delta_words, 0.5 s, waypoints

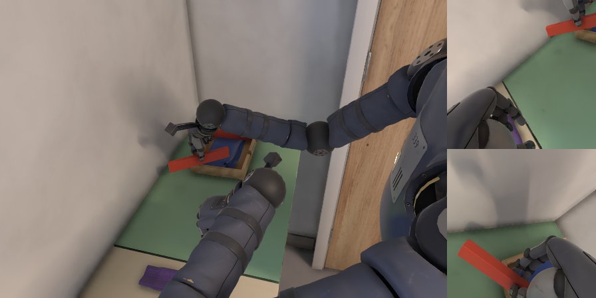R -112 590 777, -1 100 -1, -39 0 92, 9, tips 15 34 124, 24 58 125, 6 57 125, -10 43 56, -22 41 51. L -36 562 458, 4 100 8, 90 0 -44, 13, tips 15 -27 125, 15 -67 125, 6 -43 74, -10 -40 66, -22 -39 59. Base. Camera 1444, -4 59 81, 100 6 0

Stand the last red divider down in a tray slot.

R right 65 down 5 away 90 cw 34 close 9t502520493i498491497m500489495r500500500l500500500 L up 1 near 1 close 1t500500500i500500500m500500500r500500500l500500499 B500500500
